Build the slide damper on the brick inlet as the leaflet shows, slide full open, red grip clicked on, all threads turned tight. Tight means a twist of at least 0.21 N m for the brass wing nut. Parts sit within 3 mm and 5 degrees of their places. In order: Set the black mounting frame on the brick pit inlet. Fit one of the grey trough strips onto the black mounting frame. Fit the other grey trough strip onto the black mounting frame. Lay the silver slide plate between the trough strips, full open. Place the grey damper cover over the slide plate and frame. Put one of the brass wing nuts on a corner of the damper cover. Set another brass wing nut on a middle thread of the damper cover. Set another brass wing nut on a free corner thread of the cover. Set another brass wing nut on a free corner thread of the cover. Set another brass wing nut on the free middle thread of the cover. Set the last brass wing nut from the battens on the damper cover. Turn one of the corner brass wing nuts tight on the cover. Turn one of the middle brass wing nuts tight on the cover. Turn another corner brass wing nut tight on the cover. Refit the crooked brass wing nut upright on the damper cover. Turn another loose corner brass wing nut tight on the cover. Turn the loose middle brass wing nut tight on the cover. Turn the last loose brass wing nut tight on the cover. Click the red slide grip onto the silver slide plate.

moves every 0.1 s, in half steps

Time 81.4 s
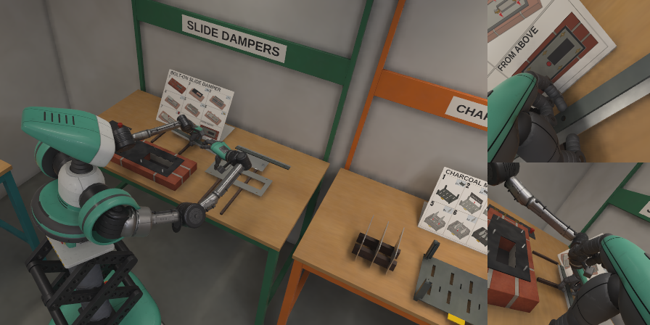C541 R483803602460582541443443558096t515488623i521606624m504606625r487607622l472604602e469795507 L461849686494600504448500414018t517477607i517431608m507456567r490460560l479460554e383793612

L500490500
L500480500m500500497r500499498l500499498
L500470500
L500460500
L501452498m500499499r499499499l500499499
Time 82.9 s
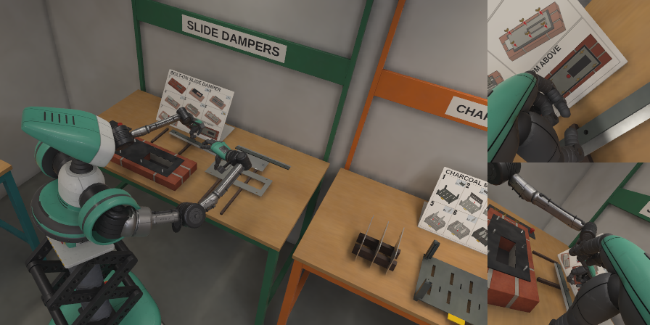C541 R483803602460582541443443558096t515488623i521606624m504606625r487607622l472604602e469795507 L460838686494600504448500414006t517470606i518441608m507457574r490460566l479461560e381792614

Li500505500
Lt500496500i501505500
Lt500497500i501505500
Lt500497500
Lt500501500i499494500
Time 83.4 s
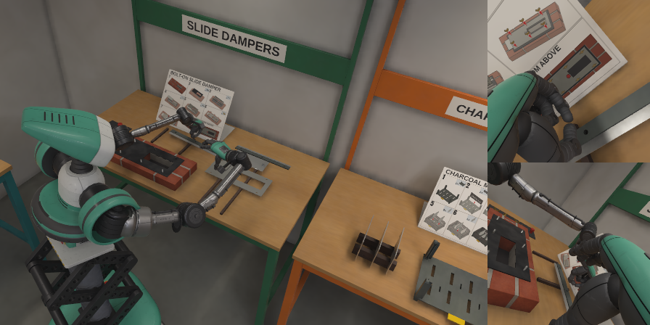C541 R483803602460582541443443558096t515488623i521606624m504606625r487607622l472604602e469795507 L461838686494600504448500414000t517464606i519448608m507457574r490460566l479461560e381792614

Lt500507500i498487500
Lt499513500i497482500
Lt499515501i498482499
Lt498512500
hold
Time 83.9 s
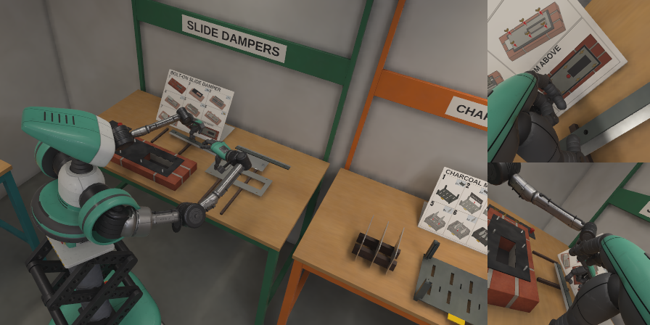C541 R483803602460582541443443558096t515488623i521606624m504606625r487607622l472604602e469795507 L461838686494600504448500414024t516480607i517426607m507457574r490460566l479461560e381792614

Lt500503499
Lt500501500
hold
Li500499500
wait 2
L496510494497498501500
L493520491495496502500
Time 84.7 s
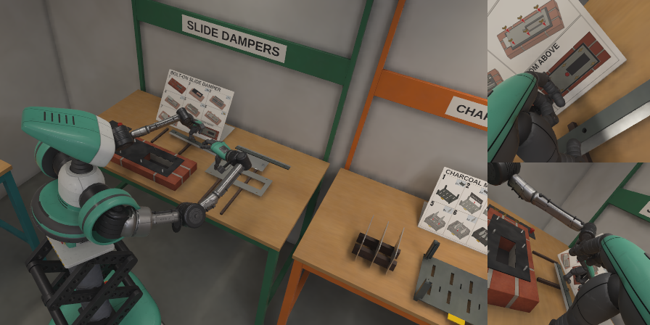C541 R483803602460582541443443558096t515488623i521606624m504606625r487607622l472604602e469795507 L460840685493600503449499414028t516483607i516423607m507457574r490460566l479461560e381792614

L491530489495494502500
L491532489495494502500
L493532489496496501500
L496526494
L496524499
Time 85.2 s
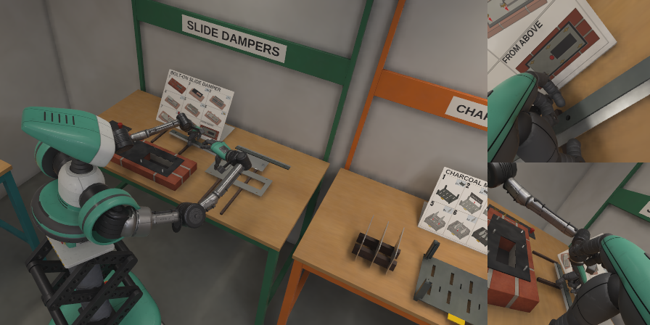C541 R483803602460582541443443558096t515488623i521606624m504606625r487607622l472604602e469795507 L458848683492600499452495412028t516483607i516423607m507457574r490460566l479461560e380796613

L498518499
L500510500
hold
L500500500
hold
Lt501497500i500502501
Lt501495500i500505501
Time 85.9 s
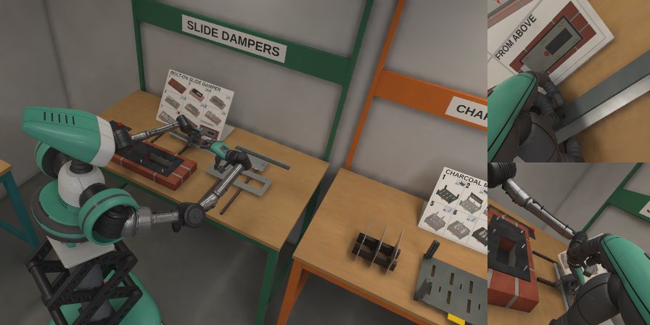C541 R483803602460582541443443558096t515488623i521606624m504606625r487607622l472604602e469795507 L458850683492600499452495412027t516482607i516423607m507457574r490460566l479461560e381796612

Lt501495500i500505500
Li500505500
Li501505500
Lt500499500i500505500
Lt499503499i500501499
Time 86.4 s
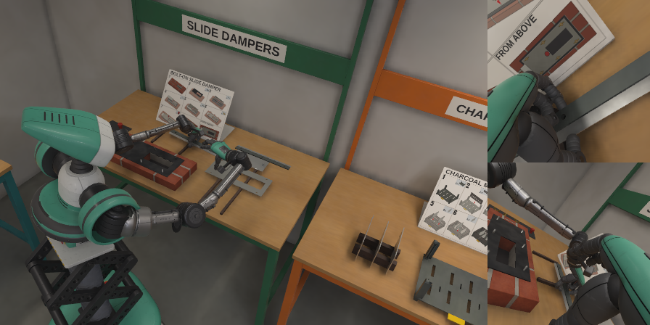C541 R483803602460582541443443558096t515488623i521606624m504606625r487607622l472604602e469795507 L458850683492600499452495412019t517478607i517430608m507457574r490460566l479461560e381796612

Lt500499499i501503498m500500498r500499499l500500499
Lt500495498i501506497m500500497r500500497l501500497
Li501507498m500500497
Lt500494499i501508498m500500497r500500497l501499497
Lt501493499i502509497m500500497r500500497l501499497
Lm500500497
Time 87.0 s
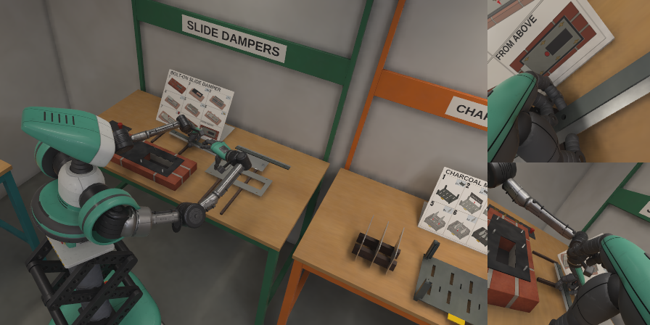C541 R483803602460582541443443558096t515488623i521606624m504606625r487607622l472604602e469795507 L458850683492600499452495412018t516477606i517431608m507456570r490460562l479460556e381796612

Lm500500497r500500497l500500498
Li501509497m500500497r500499497l500500498
L500500500
Lm500500497r500499498l500499498
L500498500
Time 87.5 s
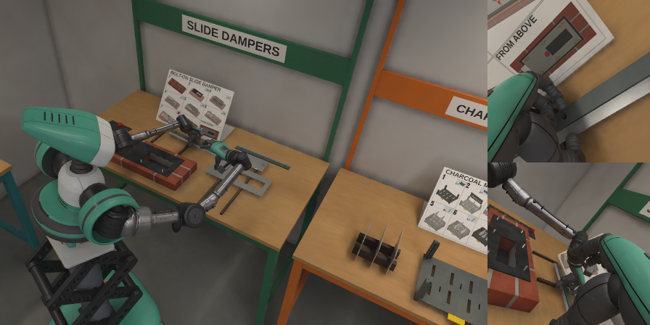C541 R483803602460582541443443558096t515488623i521606624m504606625r487607622l472604602e469795507 L458850683492600499452495412018t517477606i517431608m507456566r490459558l479460553e381796612

L500496500
L500494500m500499498r500499499l500499499
L500490500
L500486500
L500484500t500493497r500499499
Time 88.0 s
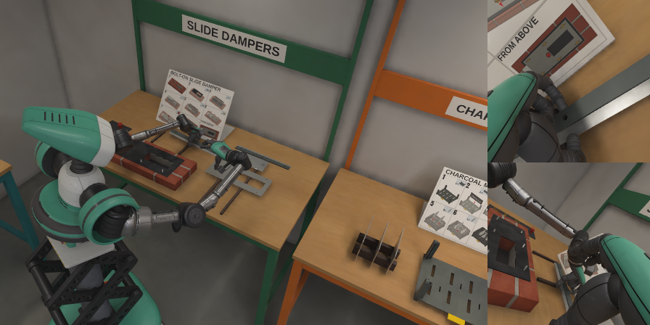C541 R483803602460582541443443558096t515488623i521606624m504606625r487607622l472604602e469795507 L458849683492600499452495412018t517477608i517432608m507455563r490458557l478458551e381796613

L500486500
L500490500
L500490500
hold
hold
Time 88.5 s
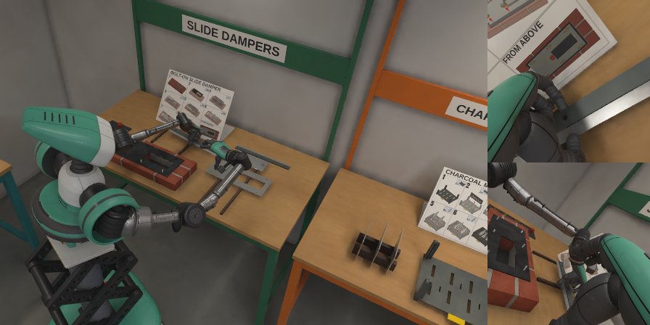C541 R483803602460582541443443558096t515488623i521606624m504606625r487607622l472604602e469795507 L458847683492600499452495412018t517477608i517432608m507455563r490458556l478458551e380796613

hold
hold
L499494497
hold
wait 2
L501494498498500499500
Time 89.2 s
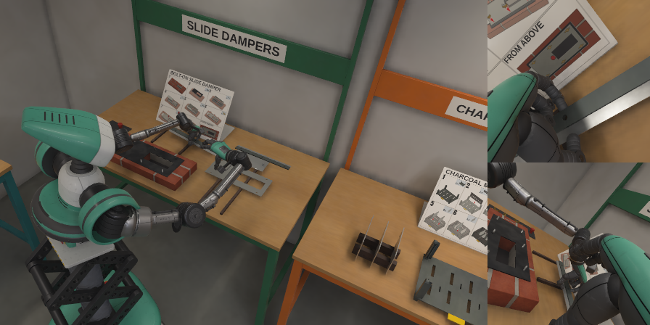C541 R483803602460582541443443558096t515488623i521606624m504606625r487607622l472604602e469795507 L458847683492600499452495412018t517477608i517432608m507455563r490458556l478458551e380796613

L501488498495500496500
L498478499493500491500
L497468501492500487500
L498442499493500489500
L493420495
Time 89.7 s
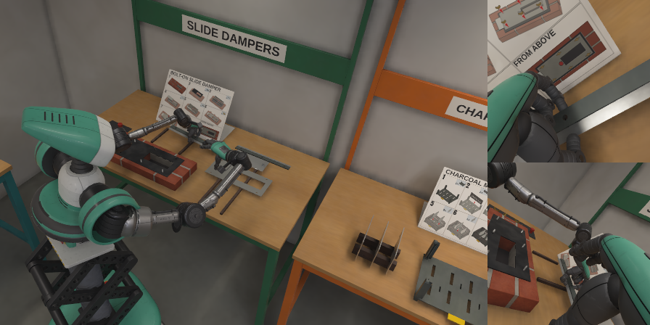C541 R483803602460582541443443558096t515488623i521606624m504606625r487607622l472604602e469795507 L458840683499600493452493413018t517477608i517432608m507455563r490458556l478458551e377796615

L471416479
L442434461
L420458449
L411478444497498501500e407552512
L408490441e404546507
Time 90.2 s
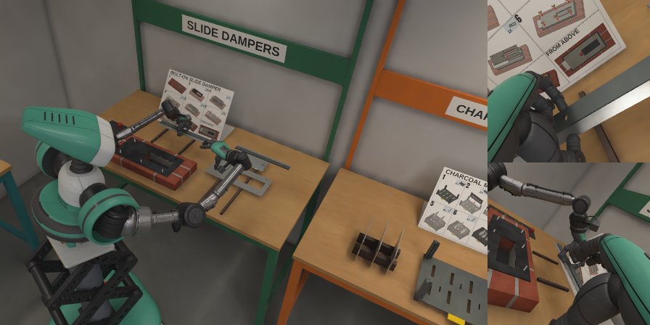C541 R483803602460582541443443558096t515488623i521606624m504606625r487607622l472604602e469795507 L443826673500600493452494412018t517477608i517432608m507455563r490458556l478458551e360806619

L408496441e407540500
L408500441e407534493
L410502441497498501500e408528490
L413506445e412522486
L420510449e417516484
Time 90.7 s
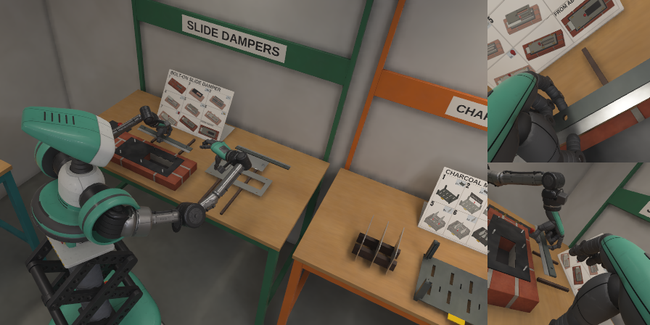C541 R483803602460582541443443558096t515488623i521606624m504606625r487607622l472604602e469795507 L420826657500600493453494412018t517477608i517432608m507455563r490458556l478458551e335815617

L436518459e428512481
L453524471499498502500t500492495e445508483
L474524485
L489518494
L498508499
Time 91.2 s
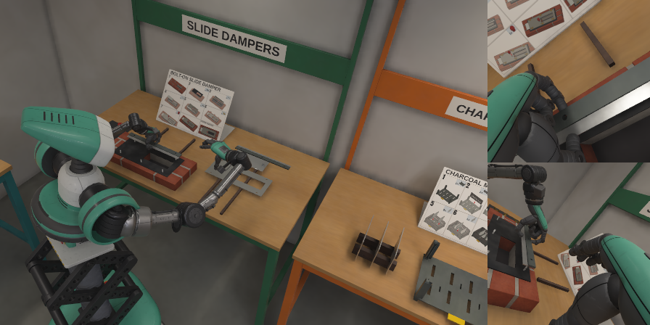C541 R483803602460582541443443558096t515488623i521606624m504606625r487607622l472604602e469795507 L410832651500600493454494411018t516477607i517432608m507455563r490458556l478458551e322817613

L500502500
hold
hold
L498498499497500501500
L500498500496500501500i501507498
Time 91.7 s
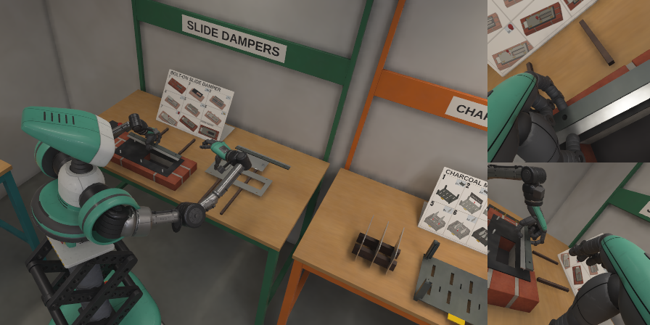C541 R483803602460582541443443558096t515488623i521606624m504606625r487607622l472604602e469795507 L410833651499600492454493412018t516477607i517432608m507455563r490458556l478458551e323817613

L500500500493500502500
L498502499492500504500
L497504501490500505500
L499506504487498506500
L499506502487500506500
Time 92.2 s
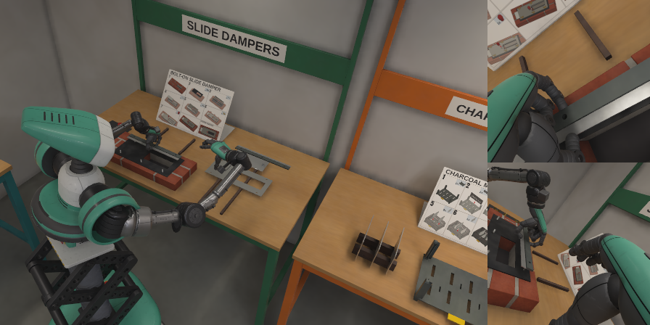C541 R483803602460582541443443558096t515488623i521606624m504606625r487607622l472604602e469795507 L409835651496598483455483412018t516476607i517431609m507455563r490458556l478458551e325817614

L499504502490500505500
L498500499492500504500
L500498500
L500498500498500499500
hold
